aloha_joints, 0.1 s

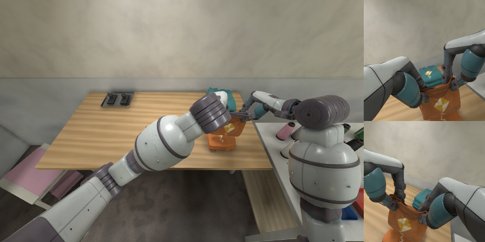R joints 30 24 11 132 43 -87 17, 610 -260 244, 20 34 -92, 97 8 24, 1, tips 20 41 155, 33 61 154, 6 64 155. L joints 59 11 -53 124 5 -93 64, 606 -173 247, 22 -34 -91, -97 5 -25, 1, tips 18 -42 154, 25 -64 155, 4 -63 155. Torso joints 489. Base. Head 0 48. Camera 189 0 672, 67 0 -74, 0 -100 0
[1.030, 0.186, -0.930, 2.170, 0.079, -1.618, 1.115, 0.01, 0.018, -0.042, 0.154, 0.025, -0.064, 0.155, 0.004, -0.063, 0.155, 0.529, 0.423, 0.191, 2.308, 0.757, -1.515, 0.290, 0.01, 0.020, 0.041, 0.155, 0.033, 0.061, 0.154, 0.006, 0.064, 0.155, 0.489, 0.000, 0.000, 0.000, 0.000, 0.837]

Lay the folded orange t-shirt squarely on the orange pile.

[1.009, 0.183, -0.943, 2.179, 0.050, -1.630, 1.132, 0.00, 0.025, -0.076, 0.141, 0.029, -0.044, 0.146, 0.007, -0.052, 0.150, 0.501, 0.426, 0.202, 2.309, 0.778, -1.504, 0.269, 0.00, 0.025, 0.076, 0.141, 0.028, 0.042, 0.146, 0.006, 0.054, 0.149, 0.489, 0.000, 0.000, 0.000, 0.000, 0.837]
